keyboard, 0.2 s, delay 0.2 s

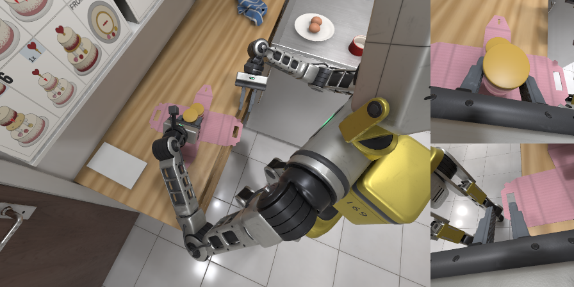R 114 667 418, -18 57 -80, -97 0 23, 23. L -83 661 370, 26 57 78, 95 1 -32, 49. Base. Camera 752, 0 93 38, 100 0 0

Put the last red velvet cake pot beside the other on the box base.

L> f16 e1 x4
